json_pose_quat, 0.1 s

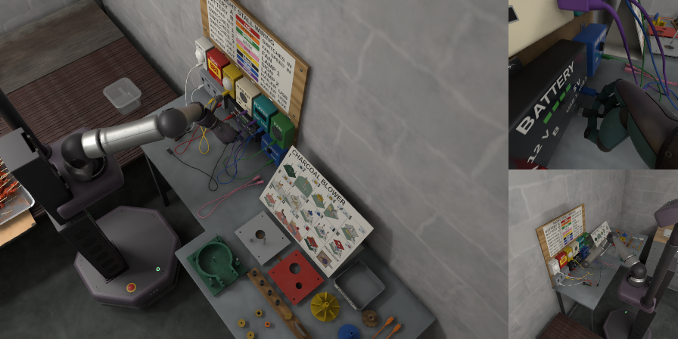R 660 -109 39, 57 2 -82, 4 -100 0, 4, tips 17 33 106, 18 60 109, 6 45 63, -10 43 56, -22 42 51. Base. Camera 27 -1000 1634, 32 39 -87, 79 -61 1
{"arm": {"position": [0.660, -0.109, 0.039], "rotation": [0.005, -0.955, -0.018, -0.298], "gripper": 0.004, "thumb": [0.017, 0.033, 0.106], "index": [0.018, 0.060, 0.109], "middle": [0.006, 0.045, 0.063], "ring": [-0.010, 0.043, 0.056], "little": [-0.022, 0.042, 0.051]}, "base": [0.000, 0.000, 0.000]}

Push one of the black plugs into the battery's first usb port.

{"arm": {"position": [0.662, -0.108, 0.039], "rotation": [0.005, -0.955, -0.017, -0.297], "gripper": 0.000, "thumb": [0.017, 0.038, 0.103], "index": [0.020, 0.053, 0.105], "ring": [-0.010, 0.043, 0.055], "little": [-0.021, 0.041, 0.051]}}
